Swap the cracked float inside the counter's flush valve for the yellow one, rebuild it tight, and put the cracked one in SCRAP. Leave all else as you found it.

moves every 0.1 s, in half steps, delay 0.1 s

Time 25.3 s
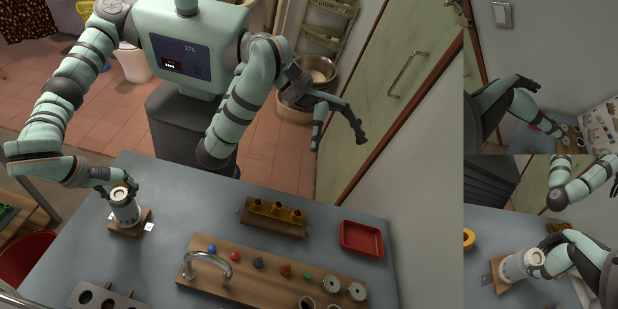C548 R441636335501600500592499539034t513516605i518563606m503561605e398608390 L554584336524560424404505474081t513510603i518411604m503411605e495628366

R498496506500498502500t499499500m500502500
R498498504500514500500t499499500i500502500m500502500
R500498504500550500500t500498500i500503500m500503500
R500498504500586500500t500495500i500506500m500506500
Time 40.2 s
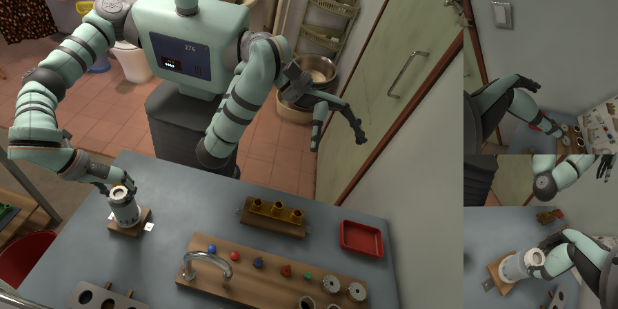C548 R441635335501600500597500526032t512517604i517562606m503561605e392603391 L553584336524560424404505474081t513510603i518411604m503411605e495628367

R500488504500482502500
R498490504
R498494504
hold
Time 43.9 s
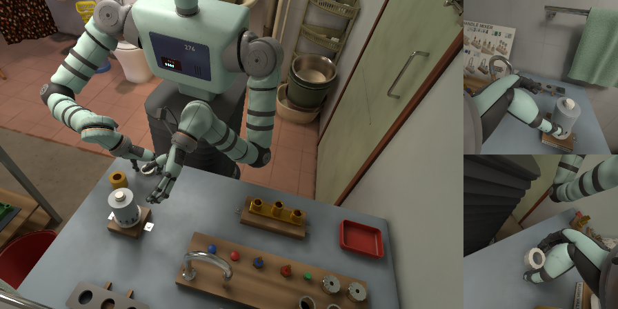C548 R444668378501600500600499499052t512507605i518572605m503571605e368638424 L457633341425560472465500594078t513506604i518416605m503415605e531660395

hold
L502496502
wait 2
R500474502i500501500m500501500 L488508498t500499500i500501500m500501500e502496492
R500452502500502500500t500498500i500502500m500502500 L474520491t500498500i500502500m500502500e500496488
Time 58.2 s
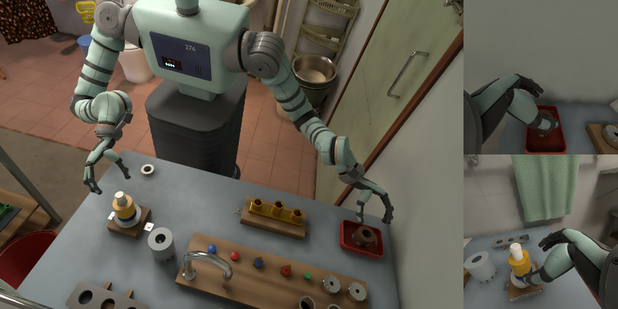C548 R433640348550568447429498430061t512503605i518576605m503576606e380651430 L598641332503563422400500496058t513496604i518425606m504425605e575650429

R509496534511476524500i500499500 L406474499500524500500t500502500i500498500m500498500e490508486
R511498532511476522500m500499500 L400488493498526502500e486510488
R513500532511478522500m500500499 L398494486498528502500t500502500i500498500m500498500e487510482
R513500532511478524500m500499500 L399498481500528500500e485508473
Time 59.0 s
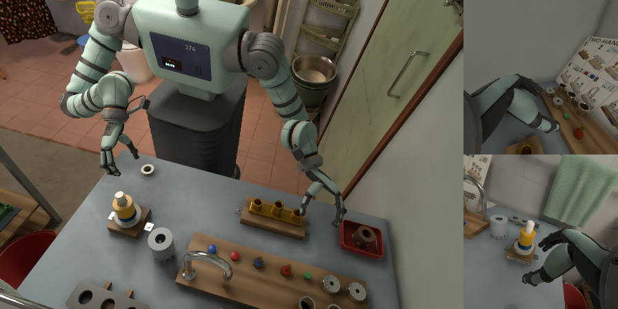C548 R438641363534591476460491409057t512504605i518574605m503575605e378646424 L554636324473562426406500534066t513500604i518421606m503421605e569654417

R513500532511478522500t500499500i500501500m500499500 L398496485500526502500t500502500i500498500m500498500e475506459
R515500533511478522500t500499500i500501500m501500500 L398496489498526502500e471508461
R515502533511478522500t500499500i500501500m500501500 L396498494498524502500t500502500i500498500m500498500e469508463
R515506533511476524500m500501500 L396498500498524502500t500501500e467508465
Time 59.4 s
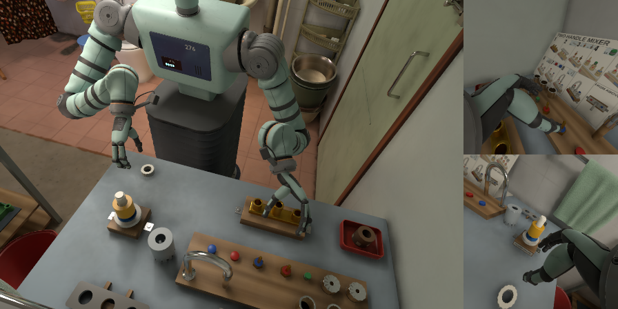C548 R441642370520597488478492403057t512505605i518574605m504574605e380643420 L531636321459561432414500551071t513503604i518419606m503419605e562656409

R513510530511478524500i500499500m499500500e499478478 L396496506500526500500t500501500i500498500m500498500e465508469
R513524530511480520500m500499500e496484486 L398498512500526500500t500501500i500499500e465506471
R511536528509482518500 L399496519498526502500t500502500i500499500m500498500e467506475
R507538518506488512500 L401498527498528502500i500499500e467508479
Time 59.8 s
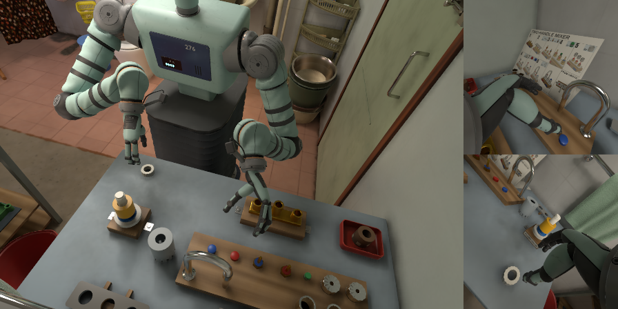C548 R443647377504600498495498400057t512505605i518574605m503574605e380641417 L508636322448561441425500566074t513504604i518417606m503417605e554658402

R504532508502494504500 L403500531500528502500m500498500e467506483
R500518504 L409514521500524502500i500499500e474502485
R500502504500500500500 L420528507500520500500e484498487
L448536498500512500500e496498496
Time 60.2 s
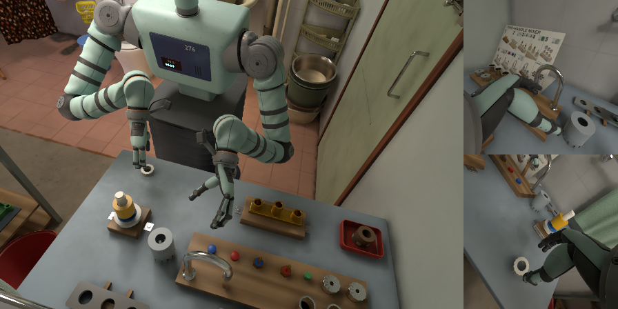C548 R444653379500600499499499400056t512505605i518573605m504574605e380643420 L487638327437560451439500579077t513506604i518415605m503416605e548659399

L476532495e506498502
R500498502 L494518498e506500502
L500504500
hold
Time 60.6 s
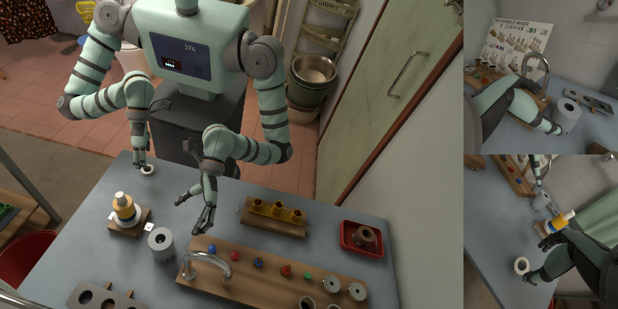C548 R444653379500600500499500400056t512505605i518573605m504574605e380643420 L482644326435560453442500581078t513506604i518415606m503415605e549659400

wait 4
L500498502
hold
hold
R500514502 L488508494i500501500m500501500
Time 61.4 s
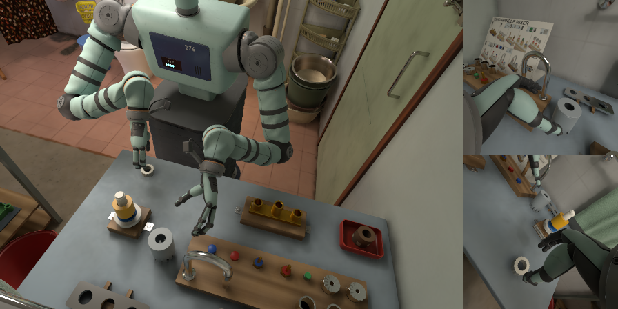C548 R444653379500600500499500400056t512505605i518573605m504574605e380643420 L482644326435560453442500581078t513506604i518415606m503415605e549659400

R498534502 L476520485t500498500i500502500m500502500
R498548502t500501500 L465528477t500495501m500501500
R498554502t500502500i500497500m500497500 L457534473t500498500i500501500m500502500
R498544502t500507500i500491500m500492500 L459534473m500501500e479496477
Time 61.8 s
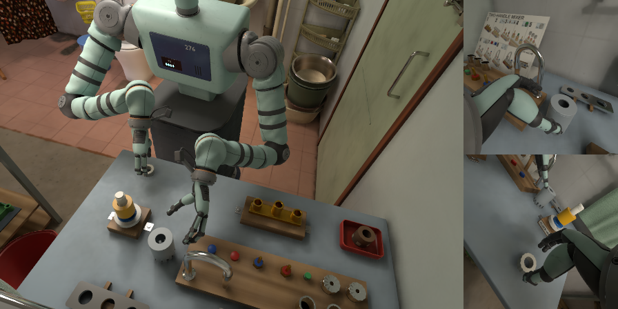C548 R443664379500600500499500400055t512505605i518573605m504573605e377646425 L475651321435560453441500581073t513502605i518417606m503417605e545659397

R500528502t500511500i500488500m500488500 L463530477t500499500i500502500m500502500
R500514502t500511500i500489500m500489500 L471524481t500493500i500507500m500507500
R500504502t500509500i500495500m500495500 L480516487t500488500i500511500m500512500
Rt500499500i500499500m500500499 L490506496t500489500i500510500m500512500
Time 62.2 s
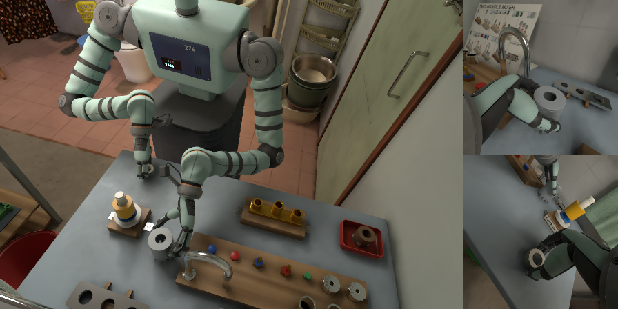C548 R443668378500600499499499400035t512514605i518562606m504561605e376647427 L468658316435560453441500581060t513497605i518424606m503424605e540658394

Rt501505499i500496499m500499499 Lt500499500i500500499m500501500
Rt501511498i500492498m500497499 L500498502t500495500i500501500m500500499
Rt501515497i500490498m500496499 Lt500488499i500505500m500502499
Rt501513497 Lt500486499i500508500m500504499
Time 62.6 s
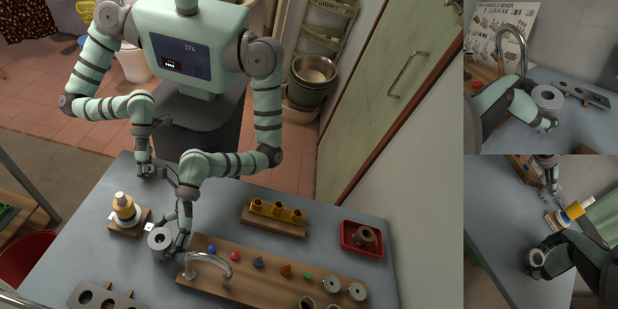C548 R443668379500600499499500400033t512515604i518561605m504561605e376647427 L467658316435560453442500581053t513493605i518427605m503426605e540658394

Rt502515497i499489498m500494499 Lt501485499i499511500m500507500
L500494500m500508500
L500476500
Rt501515497 L500456502t501485498i500510499
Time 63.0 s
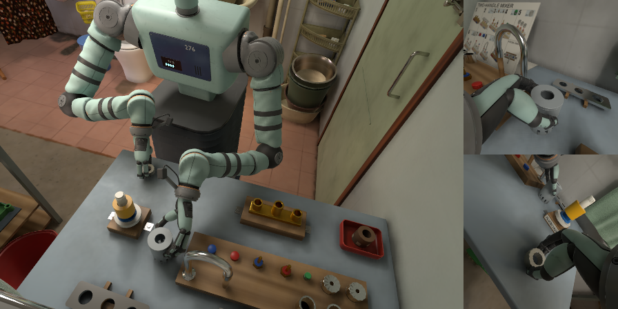C548 R443668378500600499499499400033t513515604i517561605m503560605e376647427 L467656316435560453442500581052t513493605i517428606m503428605e539658393

L500434502500500498500e481490477
L498414502e469486467
L498404502502500498500e455486466
L498402502e445484464
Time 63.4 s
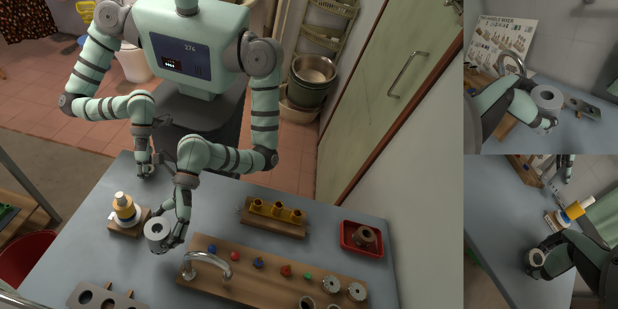C548 R443668379500600499499499400033t513515604i517561605m503560605e376646427 L467639316436562454442500581052t513493604i518429605m503428605e533656388

L492402506500502498500e439480464
L484406513500504498500e431476466
L467420529500510498500e433476474
L449440542500516498500e449474474
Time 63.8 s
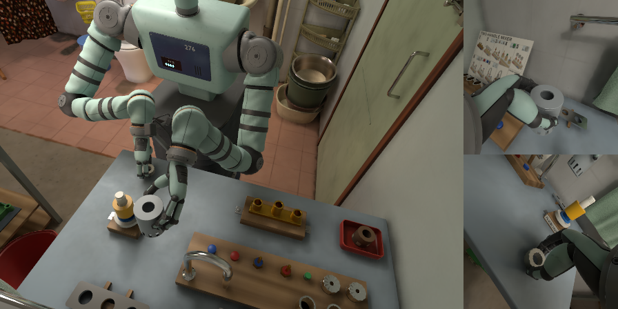C548 R443668378500600499499499400033t513515604i517561605m503560605e376646427 L463620319435563457445500584052t513493604i518429605m503428605e518651381

L436464552500520500500e475476475
L430486558500522500500e487484482
L432498558500522500500e488488490
L440502552500520500500e490492494
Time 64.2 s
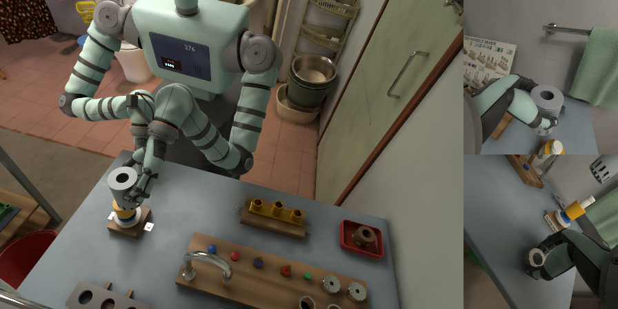C548 R443668379500600499499499400033t513515604i517561605m503560605e376647427 L448616331429563468459501591052t513493604i518429605m503428605e513648377

L459512535500512500500e500498498
L479520519500506500500
L494512508
hold
